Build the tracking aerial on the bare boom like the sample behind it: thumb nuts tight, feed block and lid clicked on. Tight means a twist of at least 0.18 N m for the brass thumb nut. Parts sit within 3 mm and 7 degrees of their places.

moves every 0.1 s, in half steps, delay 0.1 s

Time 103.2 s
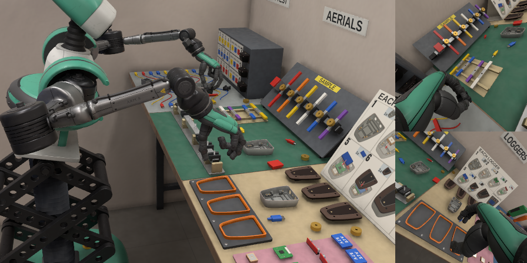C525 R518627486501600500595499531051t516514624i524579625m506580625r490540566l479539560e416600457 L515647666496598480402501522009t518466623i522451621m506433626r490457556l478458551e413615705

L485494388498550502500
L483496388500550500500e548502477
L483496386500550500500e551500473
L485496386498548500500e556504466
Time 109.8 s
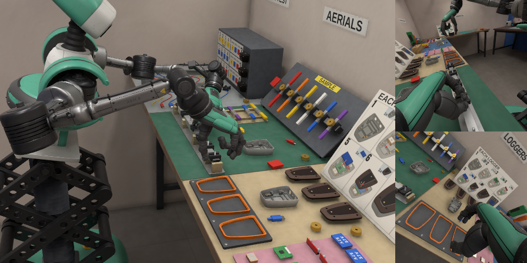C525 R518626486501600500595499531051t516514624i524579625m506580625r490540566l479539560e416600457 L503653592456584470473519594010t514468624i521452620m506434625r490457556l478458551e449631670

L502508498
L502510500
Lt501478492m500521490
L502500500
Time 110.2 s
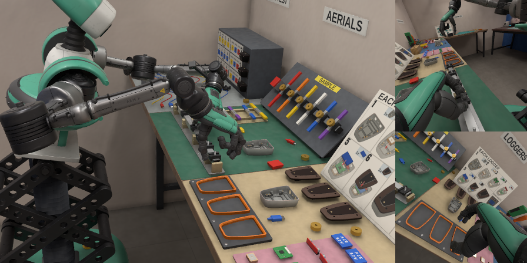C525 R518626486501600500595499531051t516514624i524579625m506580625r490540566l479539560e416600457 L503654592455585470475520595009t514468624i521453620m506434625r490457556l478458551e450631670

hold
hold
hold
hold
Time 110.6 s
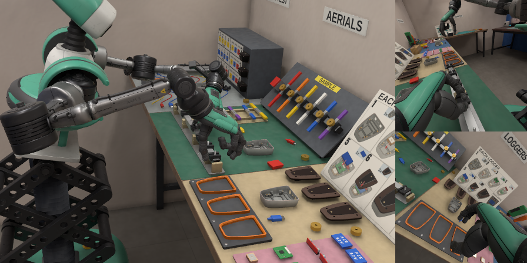C525 R518627486501600500595499531051t516514624i524579625m506580625r490540566l479539560e416600457 L503654592455585471475520595010t514468624i521453620m508434625r490457556l478458551e450631670

hold
hold
Lt502478492i500496502
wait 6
L502504498
L502506498500498500500
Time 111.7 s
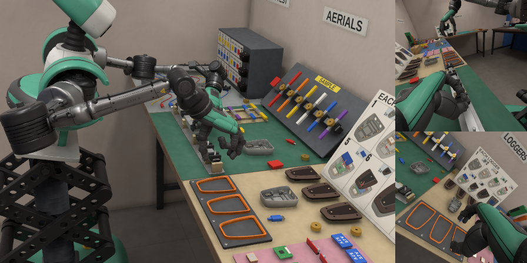C525 R518626486501600500595499531051t516514624i524579625m506580625r490540566l479539560e416600457 L503654592455585471475520595010t514468624i521453620m508434625r490457556l478458551e450631670

L502508498
L502510500t503477492i501495503
L502512500
L502500498
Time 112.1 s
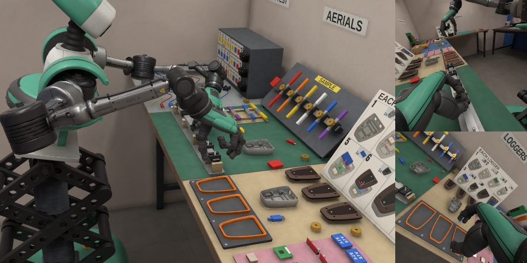C525 R518626486501600500595499531051t516514624i524579625m506580625r490540566l479539560e416600457 L503654592456585470474520594010t515468624i521453620m508434625r490457556l478458551e450631670

hold
hold
hold
hold
hold
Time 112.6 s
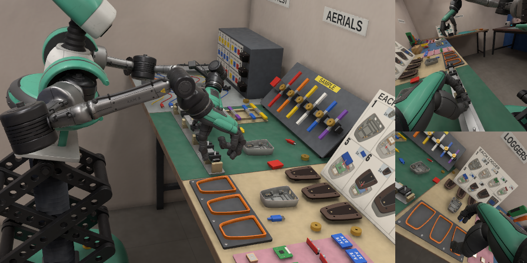C525 R518626486501600500595499531051t516514624i524579625m506580625r490540566l479539560e416600457 L503653592456585470474520595010t515468624i522453620m508434625r490457556l478458551e450631670

hold
L500504498
L500508498500502500500
L502510498
L502512498
L500500500
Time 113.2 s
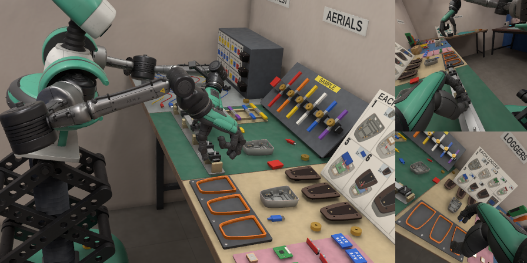C525 R518626486501600500595499531051t516514624i524579625m506580625r490540566l479539560e416600457 L503654592456585470475520595009t515468624i522453620m508434625r490457556l478458551e450631670

hold
hold
Lt503478492m497522490
hold
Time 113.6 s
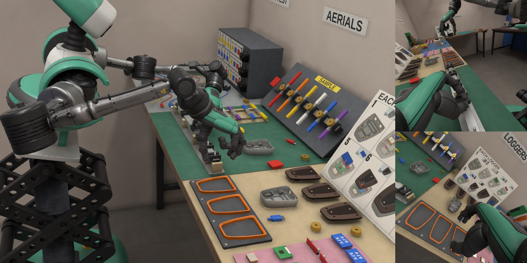C525 R518627486501600500595499531051t516514624i524579625m506580625r490540566l479539560e416600457 L503653592455585470475520595010t515468624i522453621m508434625r490457556l478458551e450631670

hold
L500500498t501483494i500496501m497517493
Lt500494498i500499500m499506498
L500498498t500501500m501500500
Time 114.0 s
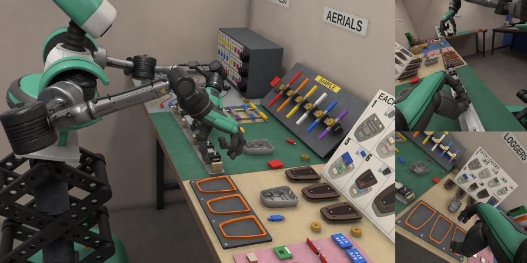C525 R518626486501600500595499531051t516514624i524579625m506580625r490540566l479539560e416600457 L503653592455585471475520595010t516468624i521453620m507434625r490457556l478458551e450631670

Lt500501500i500498501m501499500
L500496498t500501500i500497501m501498500
L498494500t500502500i501496501m501498500
L498490500t500506500i501488503m501495500r500501501l500501501
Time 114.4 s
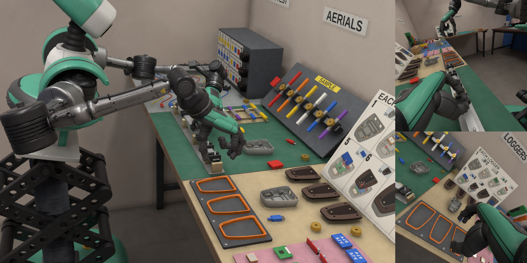C525 R518626486501600500595499531051t516514624i524579625m506580625r490540566l479539560e416600457 L503653591455585471475520595014t516471624i521452620m508431625r490457556l478458551e450631670

L498488500t500507500i502483504m499494500r500501502l500500503
L498484500i501484503m498496500r500502506l500501503
L498478500i501490502m498500500r500501504l501502506
L498474500i500495501m499503500r500503504
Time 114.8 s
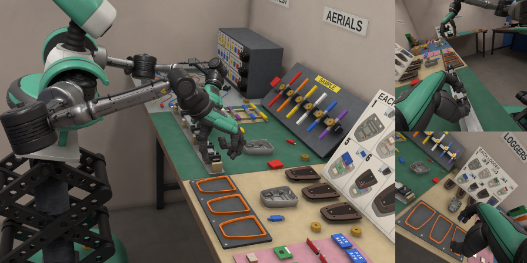C525 R518627486501600500595499531051t516514624i524579625m506580625r490540566l479539560e416600457 L503650591455585471475520595032t516477624i523434624m507426625r490459560l478459554e450631670

L498476500i500497501r500502504l500500503
L498486500l500500502
hold
L500498500t500499500r500499501
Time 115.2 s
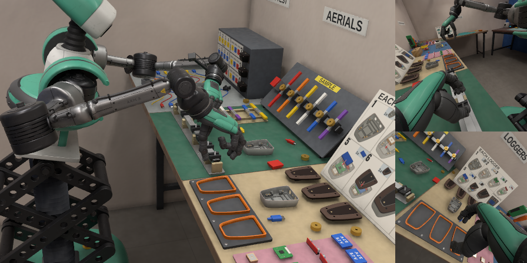C525 R518627486501600500595499531051t516514624i524579625m506580625r490540566l479539560e416600457 L502646591455585471475520595033t515478624i523430625m507429625r490461565l478461559e450629670

Lr500499501
Lr500499501
hold
L503500509t499503500i500496500m500497500
L506500527500498500500
L510498552500488500500
L516498579502470498500
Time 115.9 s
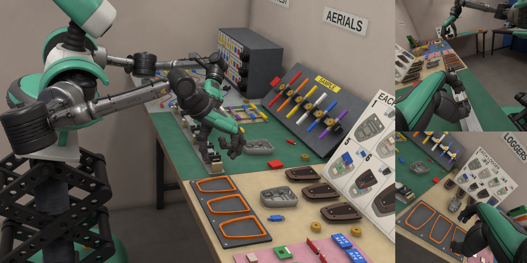C525 R518627486501600500595499531051t516514624i524579625m506580625r490540566l479539560e416600457 L503646594456585470474520595037t515479624i523427625m507426625r490460566l478461559e450629671

L519500598504454499500t500501500e441496580
L520500606504446499500e428492584
L520498608504442499500
L520498606506440499500
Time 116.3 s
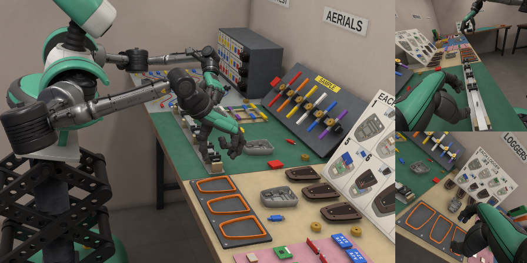C525 R518626486501600500595499531051t516514624i524579625m506580625r490540566l479539560e416600457 L508646613467586461448518583039t515480624i523426625m507426625r490460566l478461559e439628686

L520500606506438499500
L520500606506438499500
L520500606506440501500
L518500604506440501500e440474535
